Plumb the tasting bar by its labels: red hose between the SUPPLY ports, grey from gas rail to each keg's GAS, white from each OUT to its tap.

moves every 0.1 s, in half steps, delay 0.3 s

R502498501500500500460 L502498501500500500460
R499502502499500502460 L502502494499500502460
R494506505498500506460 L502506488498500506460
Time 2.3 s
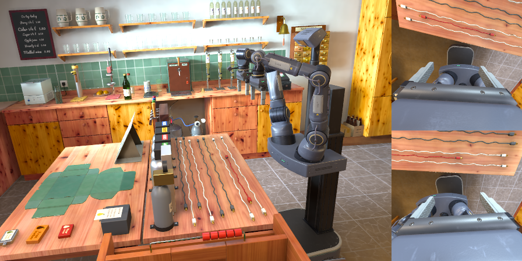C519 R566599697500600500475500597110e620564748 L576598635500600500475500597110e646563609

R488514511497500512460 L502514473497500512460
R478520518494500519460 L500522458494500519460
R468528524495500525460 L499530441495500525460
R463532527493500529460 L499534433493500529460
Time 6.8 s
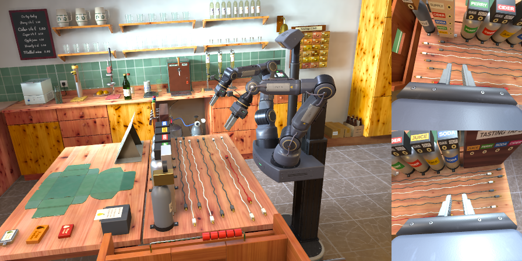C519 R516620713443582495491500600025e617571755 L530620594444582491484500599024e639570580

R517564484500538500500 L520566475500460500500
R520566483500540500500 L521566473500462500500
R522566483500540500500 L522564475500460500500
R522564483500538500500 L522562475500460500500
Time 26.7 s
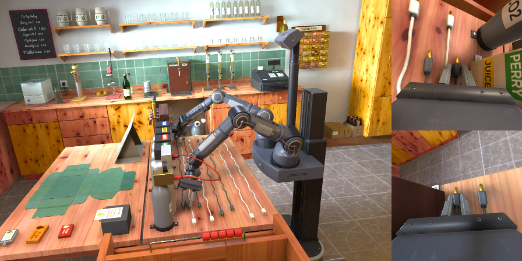C519 R447703791465577553593535511015e533614747 L476703556479577439407466489020e546604592

R503494497 L501488504
R507478490500498500500 L502476507501502498500
R513456479500494500500 L507468512499506496500e512482493
R520436466501490498500 L514466517498514491500
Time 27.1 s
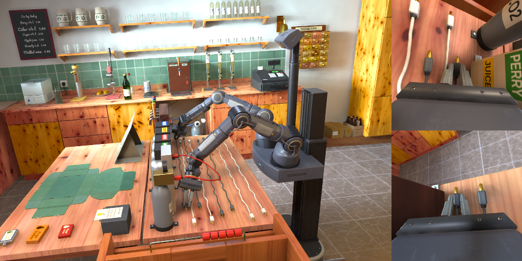C519 R447703791465577554593534512015e532615746 L476703556479577439407466489015e546604591

R528426456499486496500 L522472517496520484500
R535418446499482496500 L525476520496526480500
R540418441499478496500e558422501 L527482521496530478500
R540424437502476494500 L530484519496530478500
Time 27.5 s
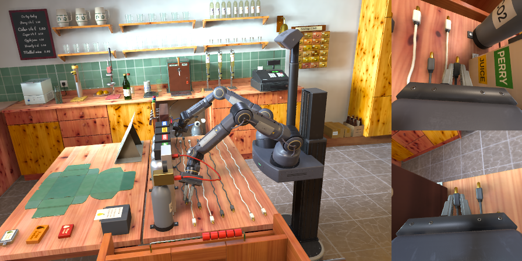C519 R450693786463577552593533517015e536607745 L478697559479577440405471496015e549600591

R535432431502474494500 L530486519494530477500
R530446419502470494500 L530486519494530477500
R523456409504468495500 L530486519494532477500
R517468401506466495500 L530486517494532477500
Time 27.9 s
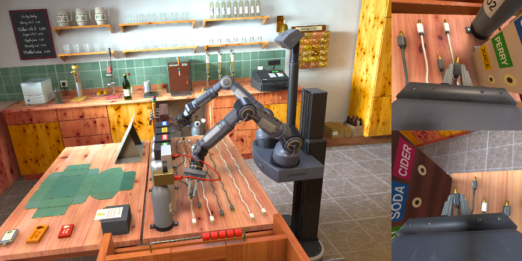C519 R458677773458578546590530532015e547590744 L483693563478578442403486518015e553594590

R515474394508464494500 L530486517494532477500
R513478393508464494500 L528488517494530477500
R512478395507464496500e514488488 L522490517494530479500
R514478391507464496500 L510492515489530480500
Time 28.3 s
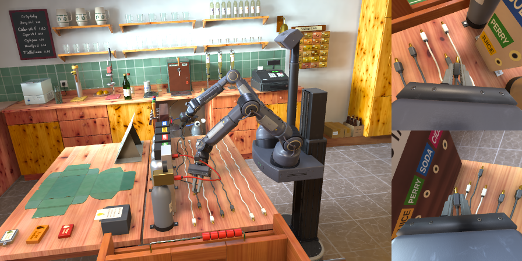C519 R462668753451579537580525554015e556580741 L489690567478579443409504541015e557589590

R513476393506464495500 L499494510487530481500
R513478393506464495500 L488496507484530485500
R513478393507464496500 L480498504481532488500
R515478394507464496500 L474500503479532487500
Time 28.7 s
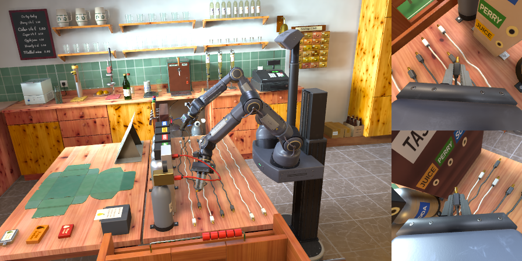C519 R465664731445578528564519575015e560577737 L493688571478579443422520559015e560587590

R515478394506464493500 L474500503479530487500
R516478390506464493500 L474500503478532489500
R515478394507464496500 L474500503480532490500
R515478394507464496500 L474500505481532488500
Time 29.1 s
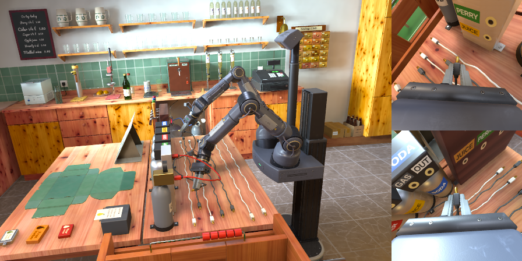C519 R467659708441579517542512590015e561575733 L488689572472573438440537571015e557588593

R515478392506464495500e478508481 L474500505479530487500
R510480395506464495500e473514479 L474502505479530487500
R501480404505466497500e472516475 L474500505481532488500
R489486426505472497500e469520476 L475500505482530490500
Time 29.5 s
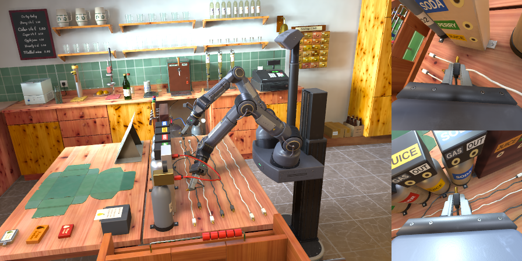C519 R470655685441581506518506598015e559575729 L482689572463567435461552576015e554590597

R477488445504476499500 L477500506482528490500
R472494469504484499500 L482500505486522492500
R475496486502490501500 L489498503491514495500
R485498495
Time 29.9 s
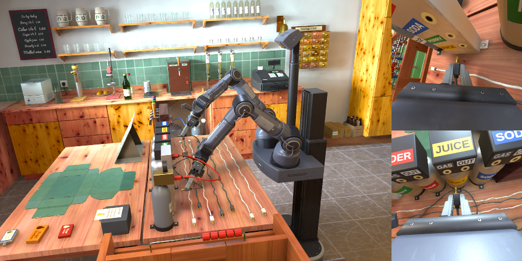C519 R469652666444582496495501600015e554578724 L476689573454560435483566573015e552593599

L502498501498502499500
hold
hold
hold
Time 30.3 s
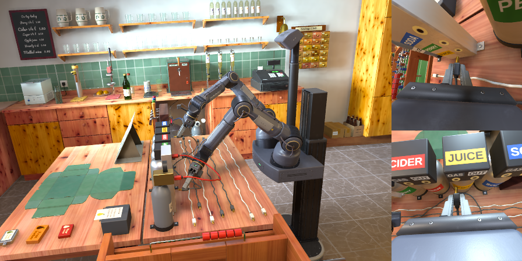C519 R464651663444583493488500599015e550581722 L474690574450558436491570571015e551594600

hold
R501498502
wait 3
R496498499 L494500498501498498500
R488498498 L487502496
